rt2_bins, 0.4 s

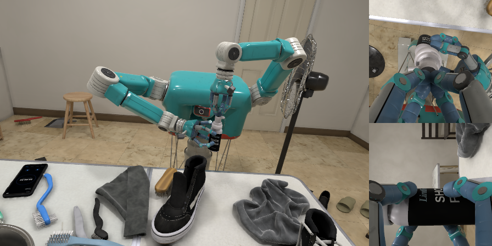R 421 -10 139, 43 90 -4, -65 28 -71, 42, tips 0 -29 121, 28 0 121, 0 27 121, -26 0 121. L 420 -10 238, 3 -2 -100, 78 -62 3, 1, tips 0 8 123, 7 0 123, 0 -7 123, -7 0 123. Camera 1200 -185 512, -92 6 -38, 3 100 9

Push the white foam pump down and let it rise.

0 128 128 128 128 128 128 201 128 128 128 128 128 128 128 128 128 127 128 128 128 127 110 128 128 128 255 128 128 128 129 128 128 128 127 128 128 128 128
